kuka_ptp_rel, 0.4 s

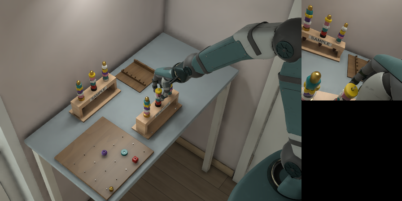R joints -4 16 123 2 19, 570 60 132, 4 20 -98, 98 -19 0, 18, tips 15 24 124, 15 70 126, 7 44 73. Torso joints 581. Base. Camera -91 673 1090, 51 -44 -74, -64 -76 2

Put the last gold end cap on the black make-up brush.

PTP_REL {A1 -0.07, A2 -0.36, A3 -0.25, A4 0.62, A5 0.05}
GRIP(15.9)
SET_thumb({thumb_x 0.0, thumb_y 2.9, thumb_z 0.0})
SET_index({index_x 0.0, index_y -3.9, index_z 0.1})
SET_middle({middle_x 0.0, middle_y 0.0, middle_z 0.9})
